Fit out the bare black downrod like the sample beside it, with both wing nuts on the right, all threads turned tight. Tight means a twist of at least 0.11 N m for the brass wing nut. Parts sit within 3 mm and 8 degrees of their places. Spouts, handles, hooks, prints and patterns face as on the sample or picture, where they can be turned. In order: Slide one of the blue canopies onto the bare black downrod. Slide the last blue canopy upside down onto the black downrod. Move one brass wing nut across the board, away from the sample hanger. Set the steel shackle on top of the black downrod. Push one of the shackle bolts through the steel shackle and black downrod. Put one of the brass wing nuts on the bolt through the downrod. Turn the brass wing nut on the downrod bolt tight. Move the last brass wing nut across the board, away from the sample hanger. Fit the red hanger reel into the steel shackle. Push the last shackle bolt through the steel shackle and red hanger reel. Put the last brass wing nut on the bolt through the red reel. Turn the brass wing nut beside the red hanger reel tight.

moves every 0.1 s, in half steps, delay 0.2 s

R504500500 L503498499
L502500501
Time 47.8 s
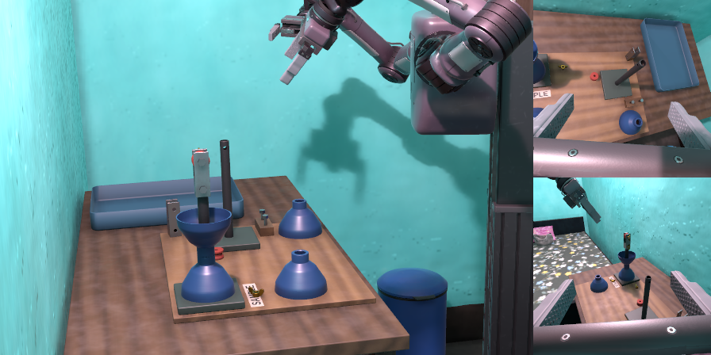C515 R517554789472518406404492527110e597585877 L509560691444576532511469594110e602537625

R502498501 L498502506501504503500
R502498501 L488504512500510506500
L476508520500516511500
L466512529501522513500e461524490
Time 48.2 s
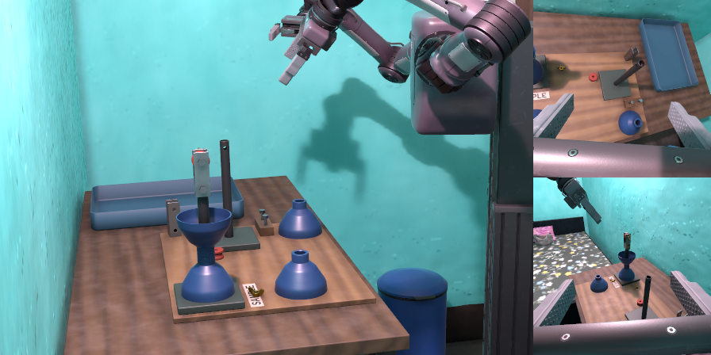C515 R517554789472518406404492527110e597585877 L508560693444575534516469594110e601537625

L459514537502528516500e450532490
L454518543502530520500e448542489
L449522550504530526500e445552492
L445524553507528529500e444564494
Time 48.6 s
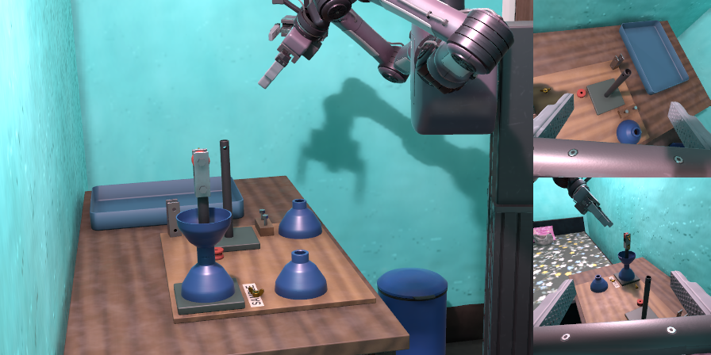C515 R517554789472518406404492527110e597585877 L498564701443568547538471588110e591544623

L442528556508524532500e444572498
L442532556508520534500e446580505
L441538553508514534500e450590510
L443544548509508534500e461596516
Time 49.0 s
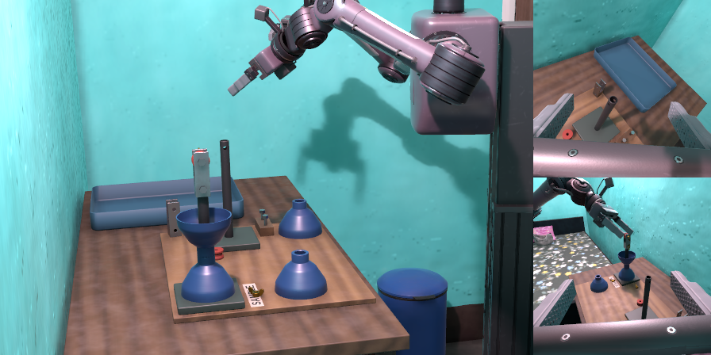C515 R517554789472518406404492527110e597585877 L485571713440551561560479577110e579560623

L446552540509502530500e468602524
L452560532506494526500e475606533
L456568527503488523500e486606538
L464580519500482515500e497602542
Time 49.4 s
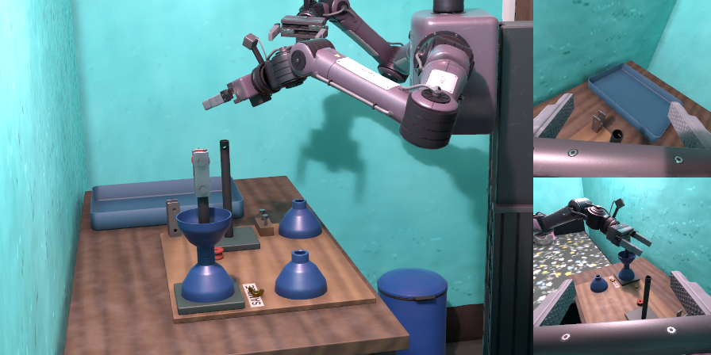C515 R517554789472518406404492527110e597585877 L472582723431533565565489575110e571581627

L473586513496480509500e507596546
L482592508494480504500e514590549
L492592508494480500500e520580550
L500590504492480494500e523570549
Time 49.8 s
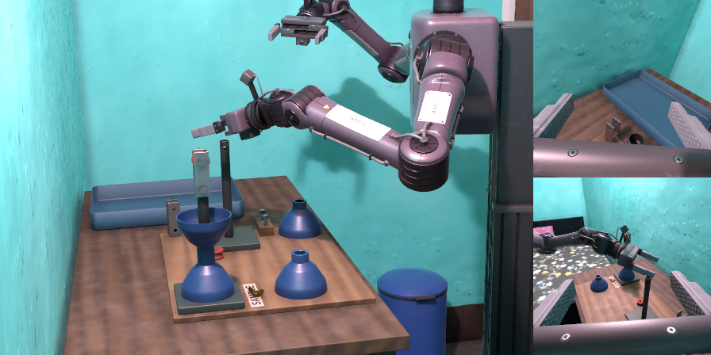C515 R517554789472518406404492527110e597585877 L465602726421528554555495583110e573602637

L507586503490484492500e524558547
L514576504491488490500e522548540
L514564502491490490500e520538534
L514550502493492491500e515528530
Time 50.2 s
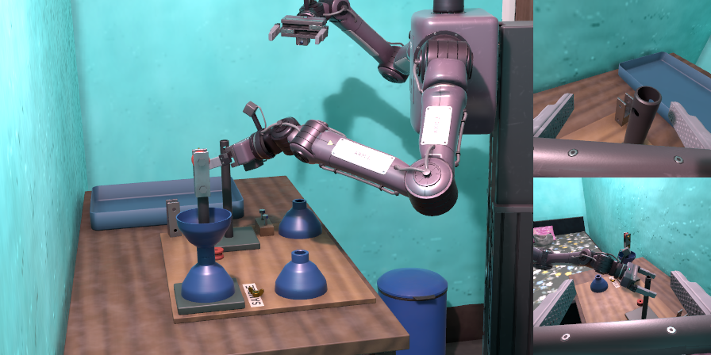C515 R517554789472518406404492527110e597585877 L465621727417536541544498590110e579616646

L512534503494494493500e510518522
L508520501e504510512
hold
hold
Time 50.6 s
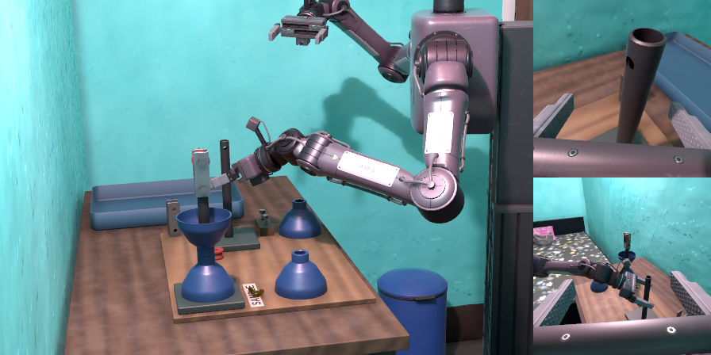C515 R517554789472518406404492527110e597585877 L468630728417542536540500592110e582620651

hold
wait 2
L505496498
hold
L503498499
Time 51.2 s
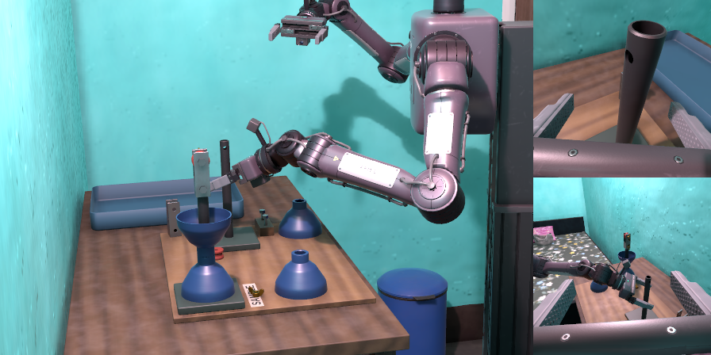C515 R517554789472518406404492527110e597585877 L468630727417542536540500592110e582620651

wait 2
L524488490
L543478481
L545476480
L537480483
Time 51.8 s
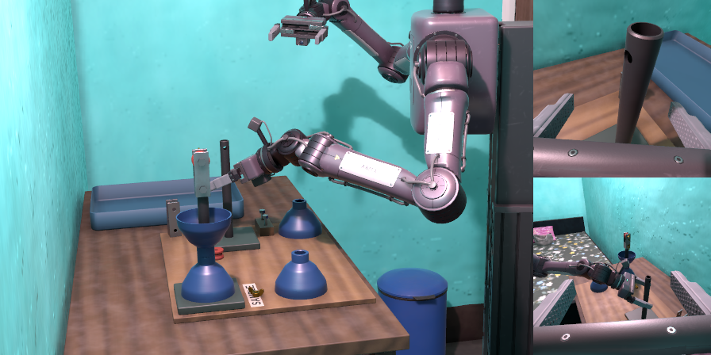C515 R516554789472518406404492527110e597585877 L471628726417542536540500592110e586618647

L521490491
hold
L502498501
hold
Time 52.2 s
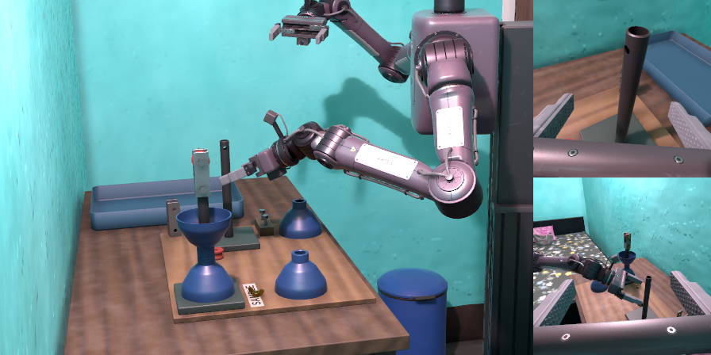C515 R517554789472518406404492527110e597585877 L477625723417542536540500592110e589615644

hold
B500498505
B500494515
B501489526
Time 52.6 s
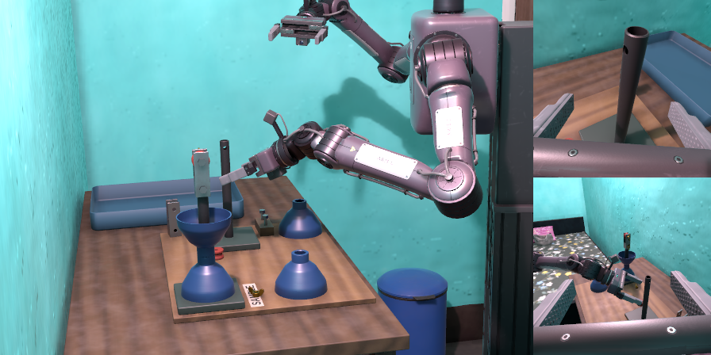C515 R517554789472518406404492527110e596585877 L477625723417542536540500592110e590615644

B502485536
B502482544
B502478553
B503475560
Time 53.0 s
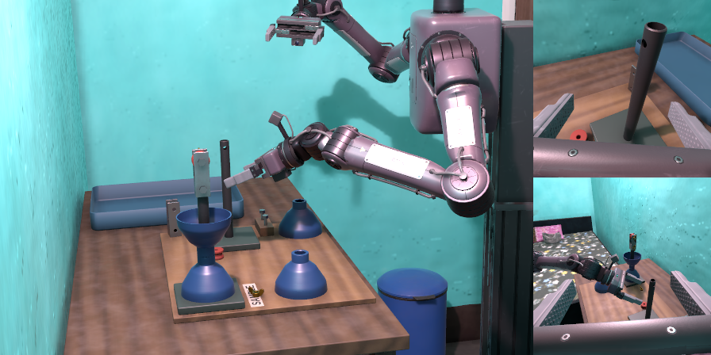C515 R514554784481518404402492518110e583585880 L480625716414542528531500595110e601615648

B503473566
B504471571
B504470574
B504469576
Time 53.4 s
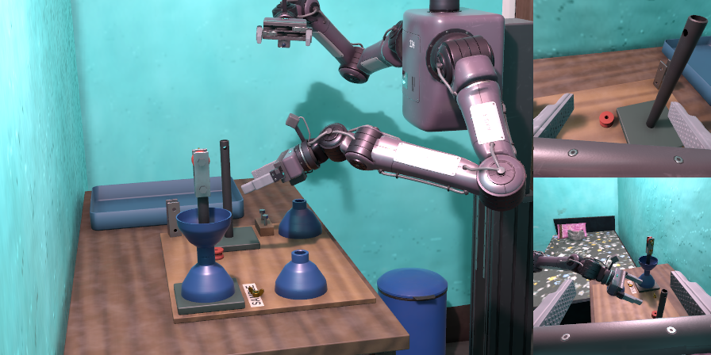C515 R509554775500518402400492499110e557585882 L489625701410542511512500599110e622615658

B504469577
B504469577
B504469574
B504471570
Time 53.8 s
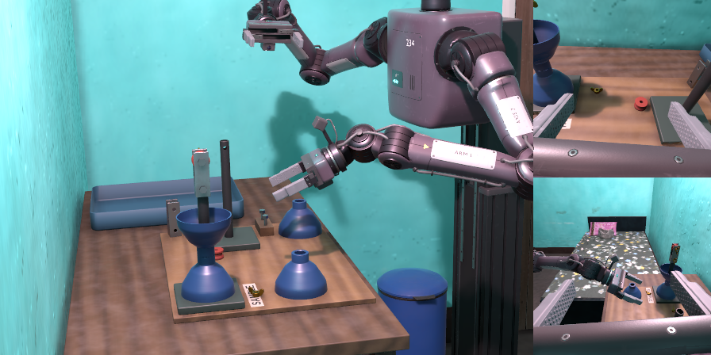C515 R505554762523518404403492475110e526585878 L504625686410542489488500599110e643615675

B504473566
B503476559
B502479552
B502483544
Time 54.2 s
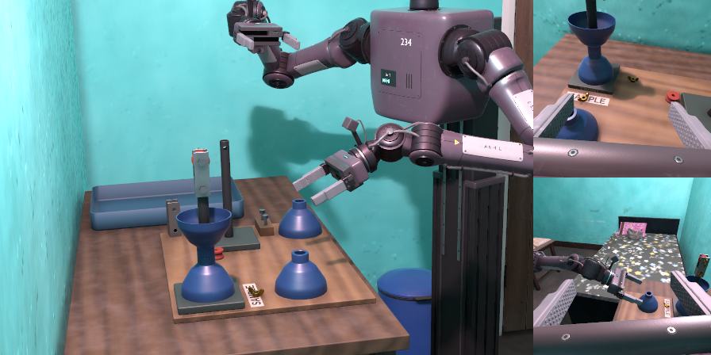C515 R505554750543518411411492455110e501585868 L520625675414542470467500595110e657615694

B501486535
B500490524
B500494514
hold
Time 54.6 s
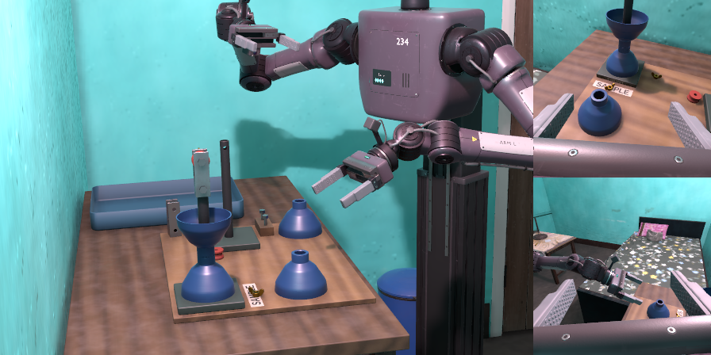C515 R506554743554518418417492444110e489585861 L530625671419542460456500590110e664615705

hold
B500500500
E488498
E462494
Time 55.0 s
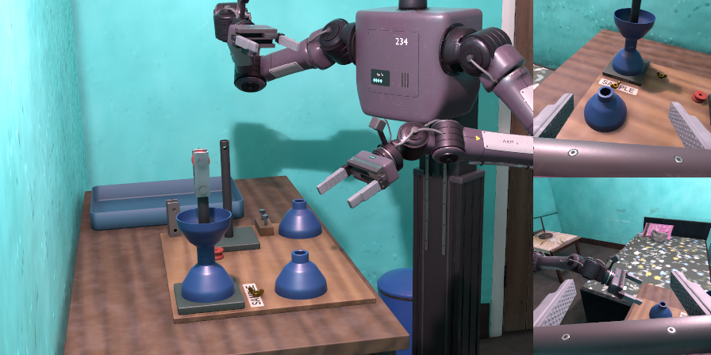C515 R506554742555518418418492443110e488585860 L531625670419542459454500589110e664615706

E428489
E401485
E388483
E396484
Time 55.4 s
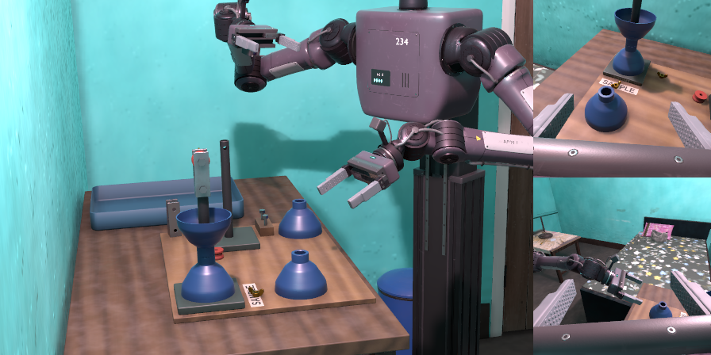C515 R506554742555518418418492443110e488585860 L532625670419542458454500589110e664615706

E421488
E454493
hold
hold
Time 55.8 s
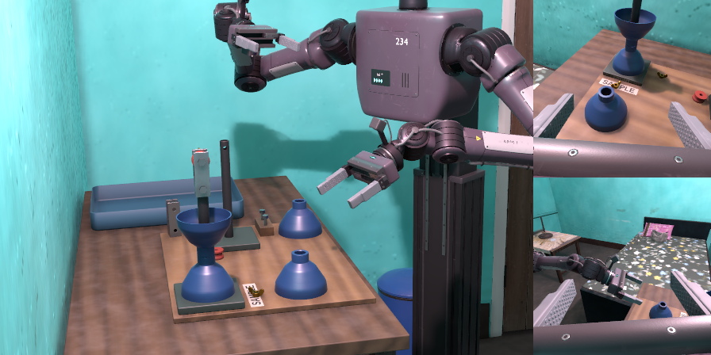C515 R506554742555518418418492443110e488585860 L532625670419542458454500589110e664615706

hold
hold
hold
hold
R504522505502500501460
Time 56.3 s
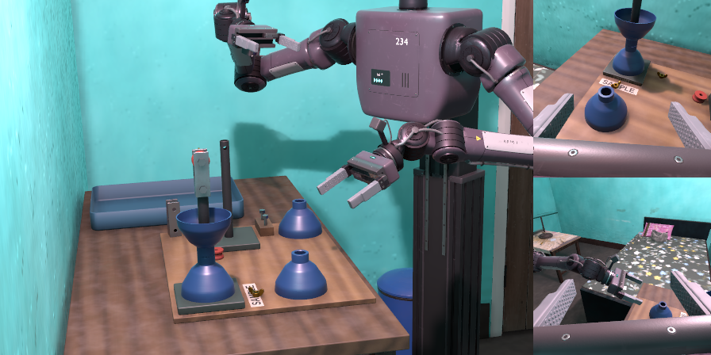C515 R506554742555518418418492443110e488585860 L532625670419542458454500589110e664615706

R506548509503502502460
R507570515509504504460
R509588519518506506500
R508598520524508507460
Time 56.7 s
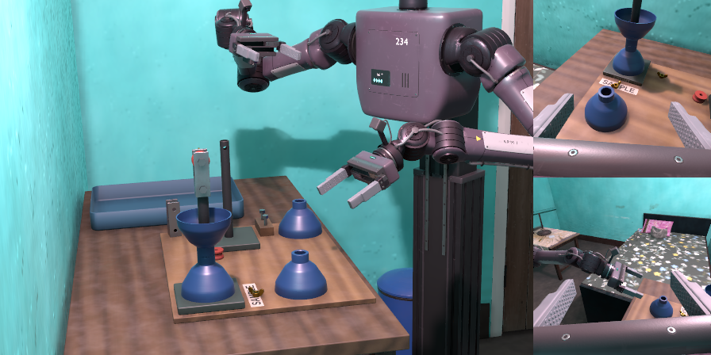C515 R507564743553522418418492444099e491586865 L532625670419542458454500589110e664615706

R508602520525510510473
R508604520525510510500e517494524
R508604520525510510500
R506604519525510510500
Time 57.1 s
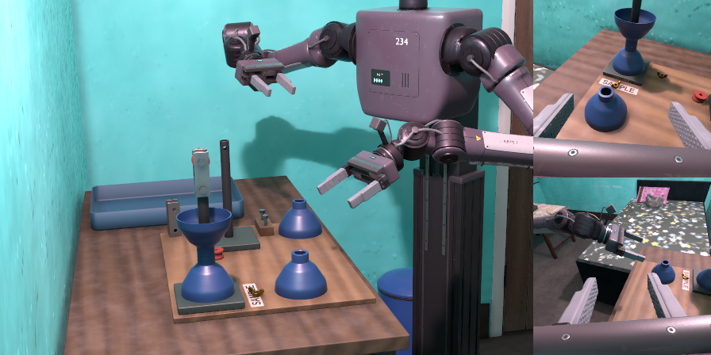C515 R508587748546540420414497449057e496583873 L532625670419542458454500589110e664615706

R508602520525510510500
R507602522525512510500
R507602522525512510500
R507600522521512508500
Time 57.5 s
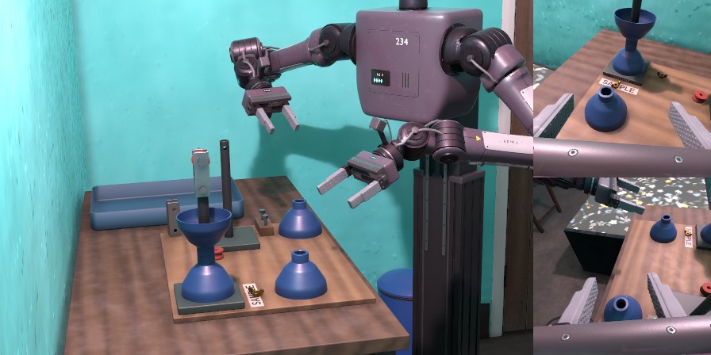C515 R509610751536557426410499456057e498582876 L532625670420542458454500589110e664615706

R507598517519510508500
R512588501513506506500
R514574483
R515552476
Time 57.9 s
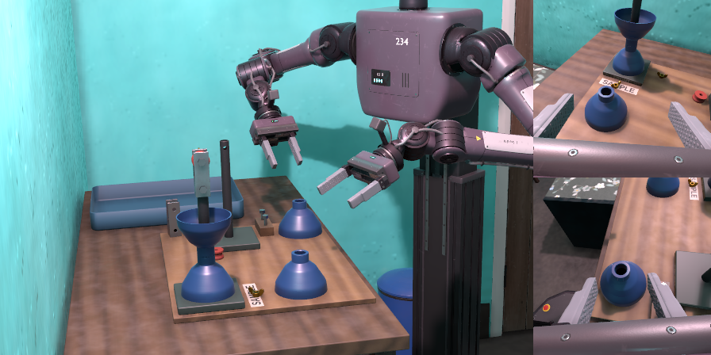C515 R510632754527569433407500463057e499586875 L532625670420542458454500589110e664615706

R512532479
R508514489
hold
hold
